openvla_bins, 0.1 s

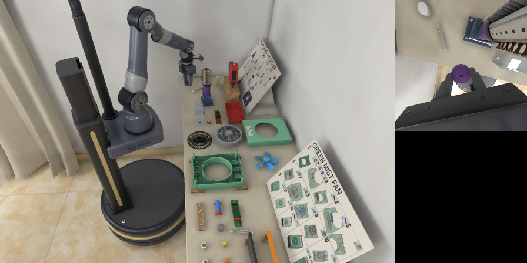R -56 -291 1609, 2 73 68, 58 54 -61, 42. Base. Camera 1764, -3 -73 -68

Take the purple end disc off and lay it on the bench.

128 142 141 128 132 132 86 128 128 128
